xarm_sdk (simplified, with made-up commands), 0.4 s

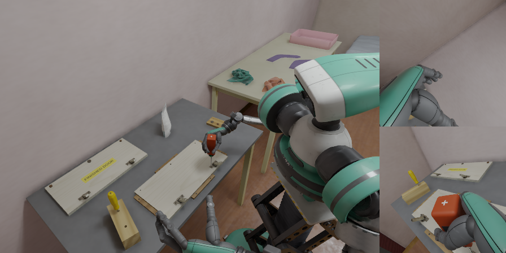R 280 -321 175, 39 75 -53, 89 -46 1, 11, tips 15 30 123, 21 57 124, 4 56 123, -12 71 121, -28 72 109. L 488 173 507, 14 -99 8, -99 -14 1, 96, tips 15 12 123, 21 -106 124, 4 -106 125, -13 -107 122, -28 -104 102. Base. Camera 530 468 970, -15 -77 -61, -98 21 -3
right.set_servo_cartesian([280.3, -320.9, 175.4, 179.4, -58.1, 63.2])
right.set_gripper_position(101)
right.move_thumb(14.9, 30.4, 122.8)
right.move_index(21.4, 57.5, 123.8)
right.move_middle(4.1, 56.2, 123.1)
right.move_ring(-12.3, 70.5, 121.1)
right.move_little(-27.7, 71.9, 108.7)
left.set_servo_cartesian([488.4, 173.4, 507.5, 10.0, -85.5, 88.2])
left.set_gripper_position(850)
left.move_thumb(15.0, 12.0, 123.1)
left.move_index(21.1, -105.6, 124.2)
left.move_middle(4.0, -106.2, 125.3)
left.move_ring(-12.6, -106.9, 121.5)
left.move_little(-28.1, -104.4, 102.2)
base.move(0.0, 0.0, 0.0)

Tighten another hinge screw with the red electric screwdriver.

right.set_servo_cartesian([277.5, -319.5, 179.9, 179.4, -57.9, 66.4])
right.set_gripper_position(0)
right.move_thumb(14.4, 43.1, 119.5)
right.move_index(20.8, 53.2, 122.5)
right.move_middle(4.1, 55.7, 123.4)
right.move_ring(-12.1, 67.7, 120.4)
right.move_little(-28.1, 69.9, 108.4)
left.set_servo_cartesian([488.2, 173.5, 507.5, 9.8, -85.5, 88.4])
base.move(0.1, 0.1, 0.0)
